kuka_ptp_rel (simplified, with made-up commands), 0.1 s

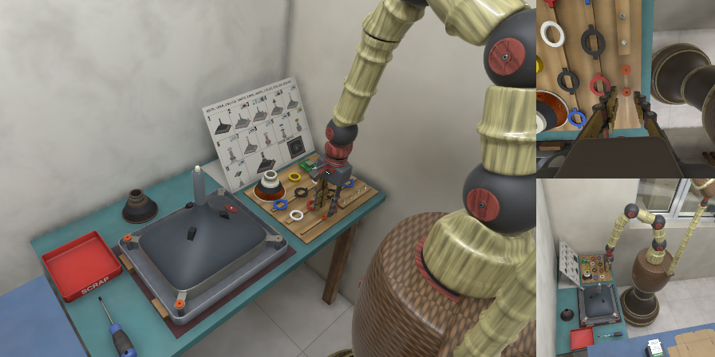R joints 25 18 45 104 1 12 75, 417 -177 53, 1 0 -100, -98 18 -1, 32. Torso joints 228. Base. Camera 81 609 834, 45 -63 -63, -79 -61 5

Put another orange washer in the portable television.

PTP_REL {A1 0.00, A2 0.75, A3 0.26, A4 -0.54, A5 0.04, A6 -0.48, A7 -0.04}
